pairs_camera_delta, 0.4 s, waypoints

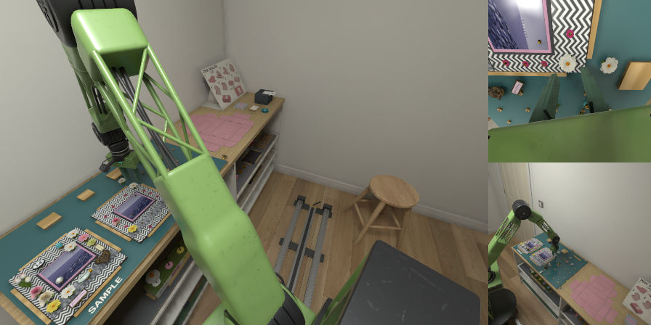R -468 74 887, 0 78 63, -99 -11 13, 38. Base. Camera 671, 0 -78 -63

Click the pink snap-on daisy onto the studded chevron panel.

position x=+30 y=-100 z=+125 rotation rx=+0.1 ry=-3.2 rz=-2.7 grip=+4 | base forward=+0 left=+0 turn_left=+0.0
